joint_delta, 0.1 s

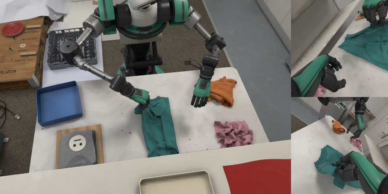R joints 102 44 -79 89 109 -68 -40, 580 -93 108, 0 0 -100, 16 99 0, 0, tips 19 48 122, 27 56 126, 4 52 125, -12 49 122, -28 50 109. L joints 69 42 -34 101 58 -84 9, 617 182 121, 0 1 -100, -88 47 0, 36, tips 15 -22 124, 21 -72 126, 4 -72 126, -13 -72 122, -28 -74 110. Torso joints 121. Base. Camera 1155 -194 1093, -52 11 -85, 18 98 2

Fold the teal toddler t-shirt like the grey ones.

R501499500499500499500500t501522488i492481492m500494497r500501500l500500500 L500500500500500500500501t500501500i500499500m500500500r500501500l500500500 B500500500
